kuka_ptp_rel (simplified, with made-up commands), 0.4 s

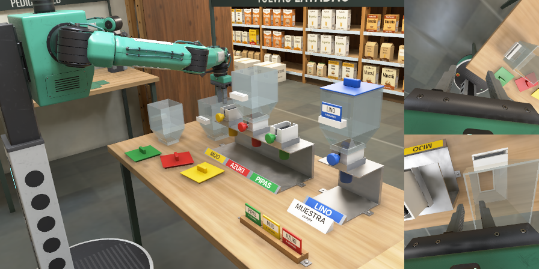R joints 76 11 -88 54 79 -81 45, 738 -62 202, 1 0 -100, 2 100 0, 30. L joints 73 77 -70 130 89 -95 -101, 424 361 360, 0 1 -100, 46 -89 0, 60. Torso joints 742. Base. Camera -245 -1495 710, 48 80 -36, 84 -54 -8

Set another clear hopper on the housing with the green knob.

R: PTP_REL {A1 -2.26, A2 -1.12, A3 -0.29, A4 -2.59, A5 -1.59, A6 2.18, A7 -1.03}
